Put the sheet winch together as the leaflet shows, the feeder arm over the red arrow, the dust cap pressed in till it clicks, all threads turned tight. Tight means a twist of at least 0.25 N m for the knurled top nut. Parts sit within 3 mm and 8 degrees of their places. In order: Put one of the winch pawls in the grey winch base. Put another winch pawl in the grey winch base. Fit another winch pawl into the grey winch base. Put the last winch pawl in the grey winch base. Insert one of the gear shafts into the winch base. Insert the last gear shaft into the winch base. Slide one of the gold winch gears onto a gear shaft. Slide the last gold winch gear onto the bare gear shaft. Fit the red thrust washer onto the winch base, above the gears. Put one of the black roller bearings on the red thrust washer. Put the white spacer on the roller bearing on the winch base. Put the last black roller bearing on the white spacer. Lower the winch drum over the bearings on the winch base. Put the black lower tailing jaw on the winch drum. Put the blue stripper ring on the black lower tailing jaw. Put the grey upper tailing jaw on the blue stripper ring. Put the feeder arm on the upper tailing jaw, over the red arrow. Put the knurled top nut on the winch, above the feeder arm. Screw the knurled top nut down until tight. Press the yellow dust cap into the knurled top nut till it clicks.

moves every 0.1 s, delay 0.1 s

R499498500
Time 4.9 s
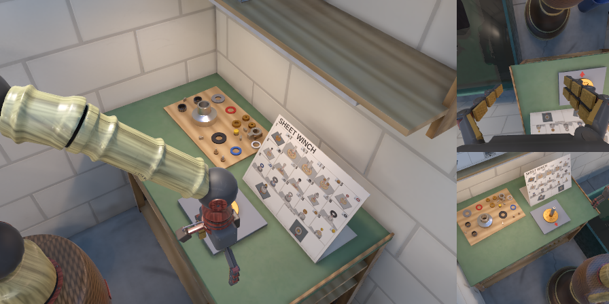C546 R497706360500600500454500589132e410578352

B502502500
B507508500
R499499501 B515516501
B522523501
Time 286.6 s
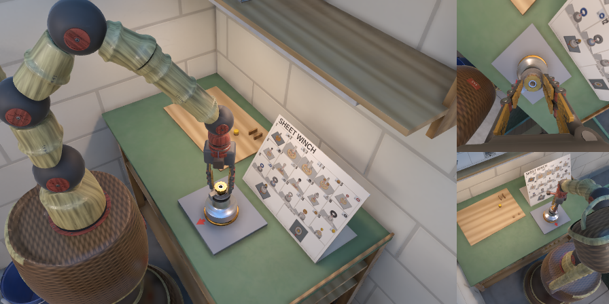C546 R496730438500600500599500512048e427584420

R499499499500442500500
R499499499500442500500
R499499499500442500500
R500498499500442499500
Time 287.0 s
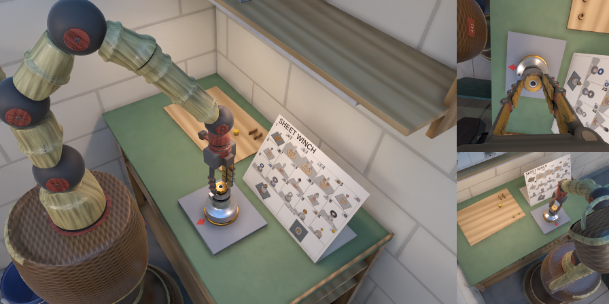C546 R496731438500600500565500576048e427584420

R500498499500442499500
R499499499500442500500
R499499500499442500500
R500499500499442500500
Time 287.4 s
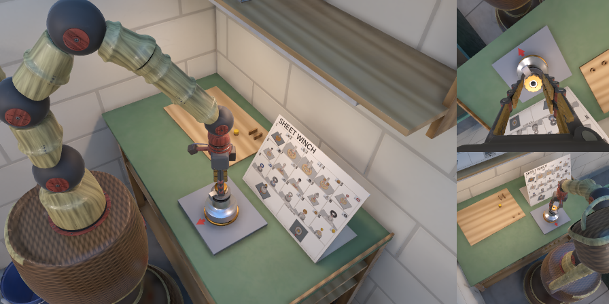C546 R496731438500600500475500597048e427584420

R500498500500442499500
R499499499500442500500
R499498499500442500500
R499499499500442500500
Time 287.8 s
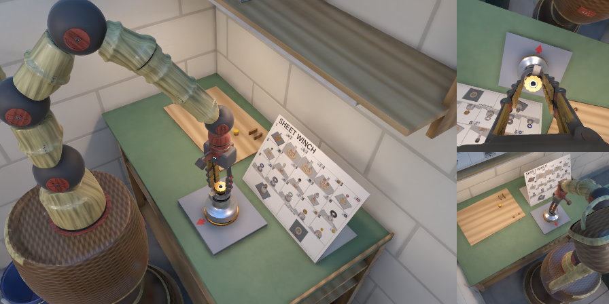C546 R496731438500600500411500545048e428584420

R500498499500443499500
R499499499500443499500
R499498500500442499500
R499499500499442500500
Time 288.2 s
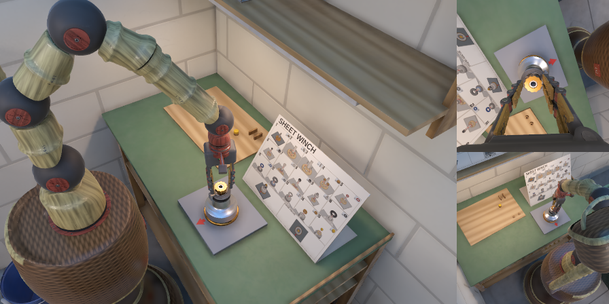C546 R496731438500600500407500463048e427584420

R500498500499446500500
R500499499500465500500
R499498499501487500477
hold
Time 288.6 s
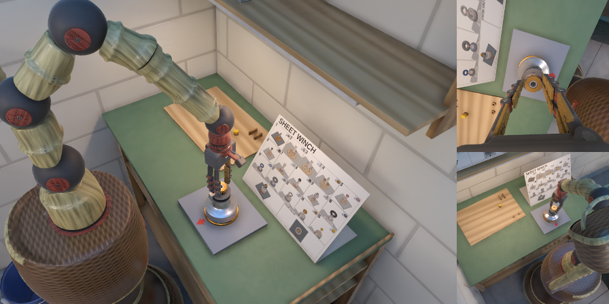C546 R496731438500600500438500421048e428584420

hold
hold
hold
hold
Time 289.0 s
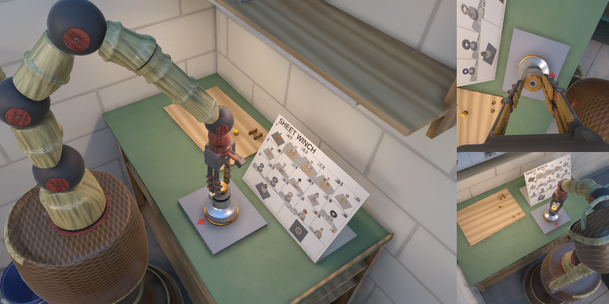C546 R496730438500600500438500422041e427584420

hold
hold
hold
hold
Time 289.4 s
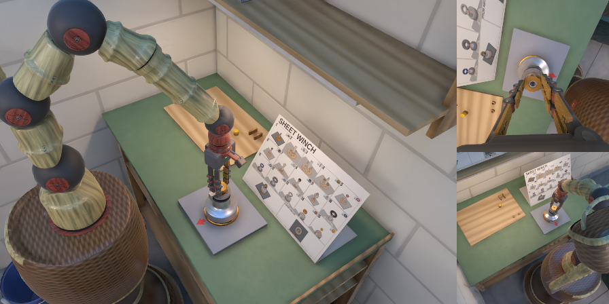C546 R496730438500600500438500422040e427584420

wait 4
R499500500
hold
hold
R500500500500523500500
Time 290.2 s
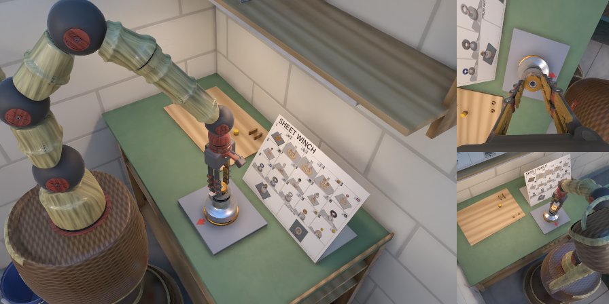C546 R496730438500600500438500422040e428584420

R500500500500547500500
R500500500500558500500
R500500500500559500500
R500500500500559500500
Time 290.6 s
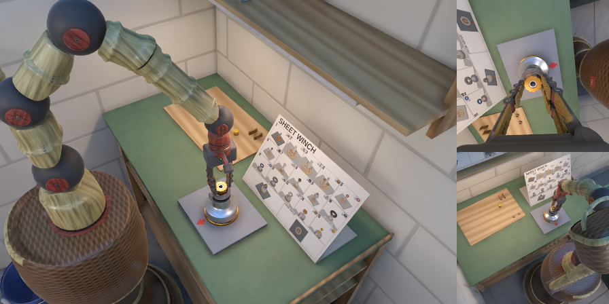C546 R496730438500600500401500485040e428584420

R500500500501559500500
R500500500501559500500
R500500500501559500500
R500500500501558500500
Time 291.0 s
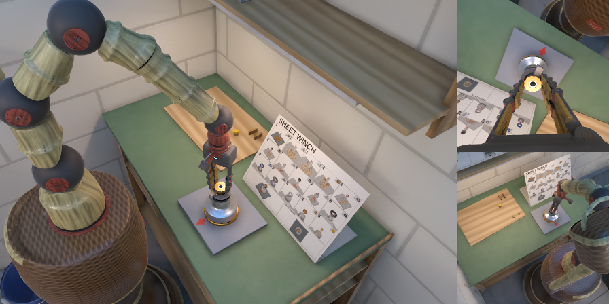C546 R496731438500600500417500556040e428584420

R500500500501558500500
R500500500501559500500
R500500500501559500500
R500500500501559500500
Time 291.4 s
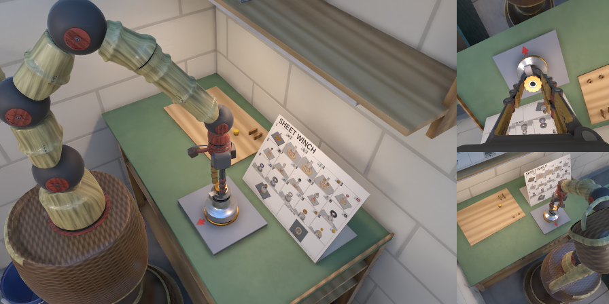C546 R496731438500600499498501600040e428584420

R500500500501559499500
R500500499501559499500
R500500499501559499500
R500500499501559499500
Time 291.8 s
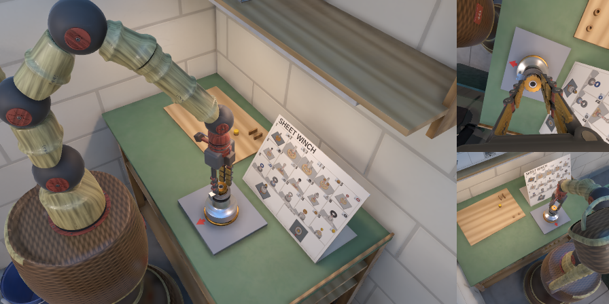C546 R496731438499600499574501568040e428584420

R500500499501559499500
R500500499501559499500
R500500499501559499500
R500500499500559499500
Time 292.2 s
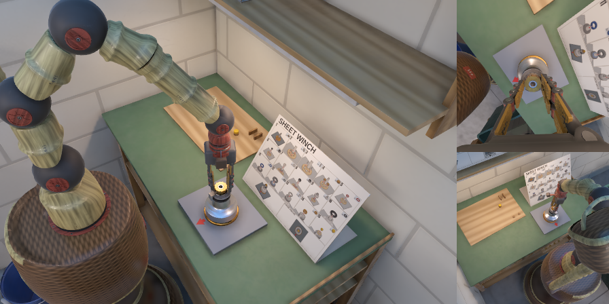C546 R496731438499600500599501489039e428584420

R500500499500559500500
R500500499500559500500
R500500499500555500500
R499500499500535500500
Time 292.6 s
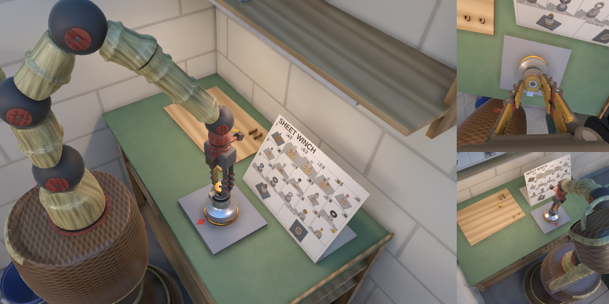C546 R496731438500600500559500419039e428584420

hold
R499500500500503500500
hold
hold
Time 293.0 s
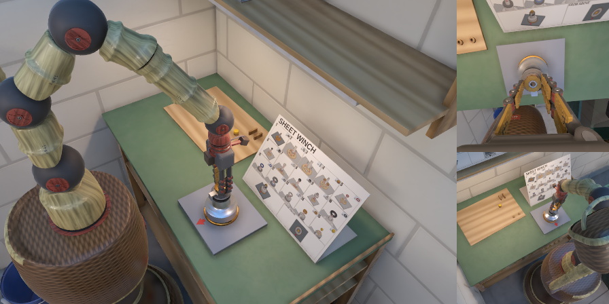C546 R496731438500600500549500413040e428584420

R499499500
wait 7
R499498500500500500510
R499498500500500500508
hold
hold
hold
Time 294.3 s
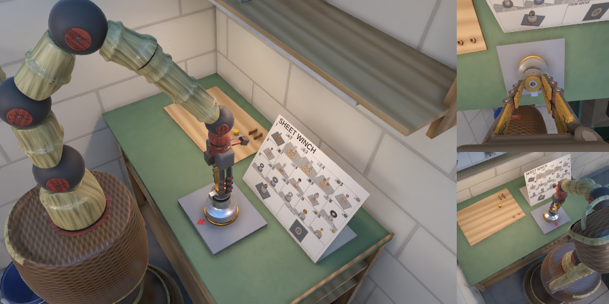C546 R496731438500600500549500413045e428584420

R499499499
hold
R499499499500485500500
R499500499500462499500
R500500499500447499500
